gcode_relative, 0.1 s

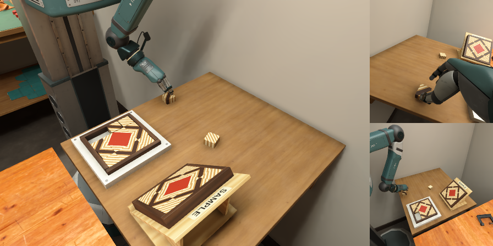R 339 133 60, 9 44 -89, 98 -20 0, 27, tips 15 18 125, 15 76 126, 6 44 74. Base. Camera 913 -381 575, -51 54 -67, 73 68 0

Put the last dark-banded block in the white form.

G91 G1 X-0.5 Y-0.2 Z-1.8 A0.0 B0.0 C0.0 S27.6
